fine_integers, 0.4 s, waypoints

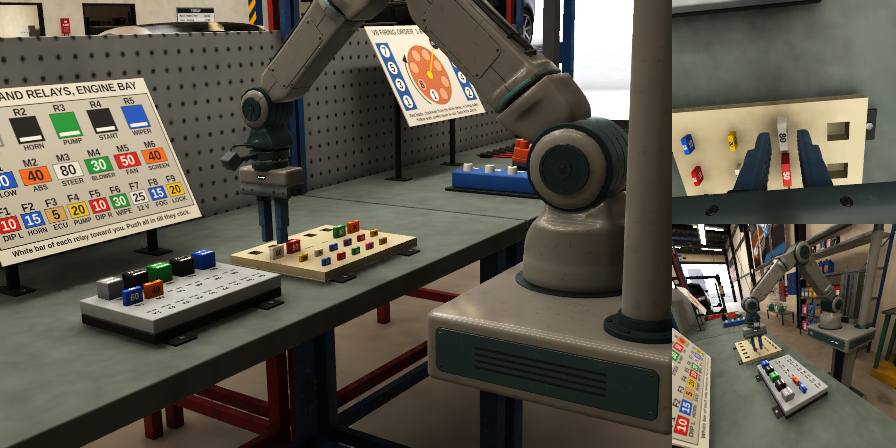R 608 -2 913, -1 0 -100, 100 -2 -1, 24. Base. Camera -342 1062 1247, 59 -78 -22, -80 -60 -4
60751,-245,91343,-22352,-22009,129,2384,0,0,0

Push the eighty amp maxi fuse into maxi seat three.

60682,-222,88945,-22370,-22015,126,2384,3,0,-3
